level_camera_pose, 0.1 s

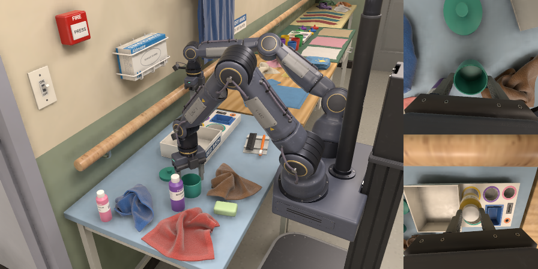R -56 658 1437, 1 100 0, 38 0 93, 39. L -74 776 1012, 0 100 0, 89 0 46, 75. Base. Camera 830, -2 50 86, 100 4 0
R486664609501600500538500593039 L481694503500600500589500546075 B500500500

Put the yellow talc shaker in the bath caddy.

R485668610500600500538500593034 L481694503500600500589500546072
